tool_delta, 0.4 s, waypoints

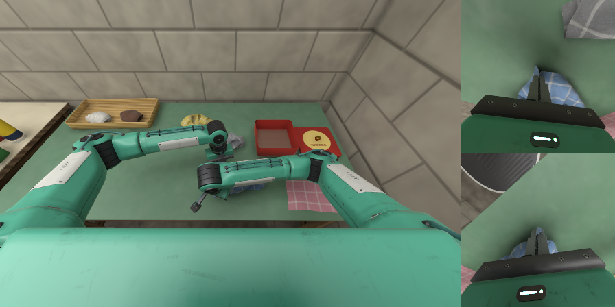R -52 623 236, 5 99 13, -91 -1 41, 3. L -43 621 363, 4 99 -13, 95 0 30, 2. Base. Head 0 54. Camera 660, 0 81 58, 100 0 0

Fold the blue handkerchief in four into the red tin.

R504502459499501490502 L513495459501499508498 B500500500
